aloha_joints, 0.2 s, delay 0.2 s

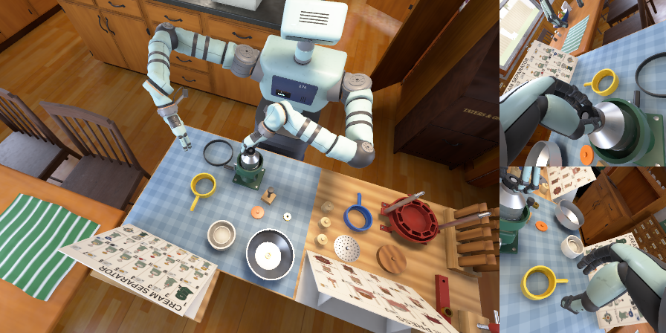R joints 100 100 -79 107 136 -66 0, 500 -318 282, 0 0 -100, 71 71 0, 48, tips 13 9 104, 20 70 105, 5 70 105. L joints 97 33 -63 115 92 -94 87, 423 -86 229, 0 0 -100, -72 70 0, 20, tips 19 -24 104, 21 -55 106, 5 -57 105. Torso joints 188. Base. Camera 870 41 970, -45 -13 -88, -33 94 3
[1.701, 0.584, -1.098, 2.011, 1.598, -1.643, 1.524, 0.25, 0.019, -0.024, 0.104, 0.021, -0.055, 0.106, 0.005, -0.057, 0.105, 1.739, 1.740, -1.372, 1.871, 2.381, -1.147, -0.008, 0.59, 0.013, 0.009, 0.104, 0.020, 0.070, 0.105, 0.005, 0.070, 0.105, 0.188, 0.000, 0.000, 0.000]

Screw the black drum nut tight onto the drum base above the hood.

[1.727, 0.588, -1.085, 2.001, 1.635, -1.648, 1.510, 0.32, 0.018, -0.020, 0.104, 0.021, -0.058, 0.106, 0.005, -0.060, 0.105, 1.738, 1.743, -1.372, 1.874, 2.382, -1.147, -0.010, 0.59, 0.013, 0.009, 0.104, 0.020, 0.070, 0.105, 0.005, 0.070, 0.105, 0.188, 0.000, 0.000, 0.000]
